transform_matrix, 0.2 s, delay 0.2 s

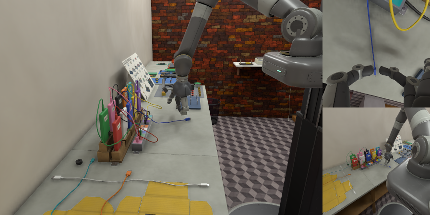R 472 -292 853, 1 -6 -100, 24 -97 6, 12, tips 0 -19 158, 30 124 157, 0 17 160, -30 125 157. Base. Camera 583 951 1338, 0 -94 -34, -100 1 -1
matrix: 0.970 0.242 0.015 0.472 0.243 -0.968 -0.063 -0.292 -0.001 0.065 -0.998 0.853; gripper: 0.012; thumb: 0.000 -0.019 0.158; index: 0.030 0.124 0.157; middle: 0.000 0.017 0.160; ring: -0.030 0.125 0.157
base: 0.000 0.000 0.000

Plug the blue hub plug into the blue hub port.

matrix: 0.936 0.352 0.020 0.443 0.353 -0.934 -0.061 -0.297 -0.002 0.065 -0.998 0.836; ring: -0.030 0.124 0.156
